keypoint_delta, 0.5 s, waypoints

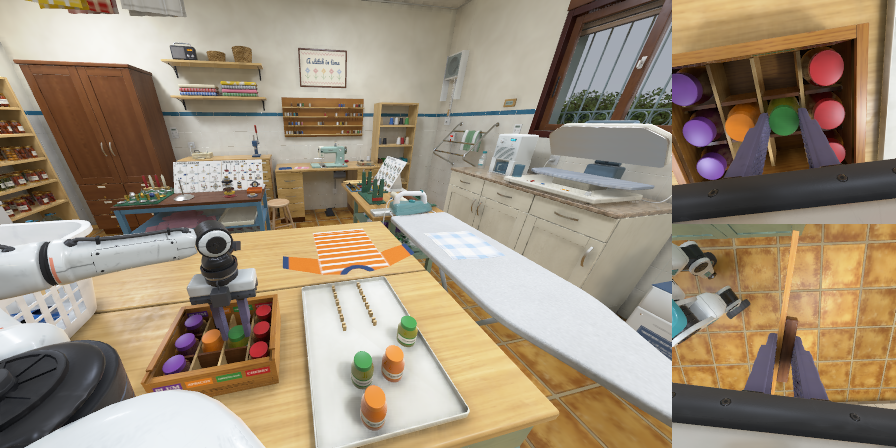R 402 249 -119, 0 100 0, 100 0 2, 19. L -244 468 390, 0 100 0, 98 0 20, 39. Base. Head 46 25. Camera 545, 0 42 91, 100 0 0

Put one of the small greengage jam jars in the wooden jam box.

R500500500519499500481499499 L500492500515500503485500497 E499500
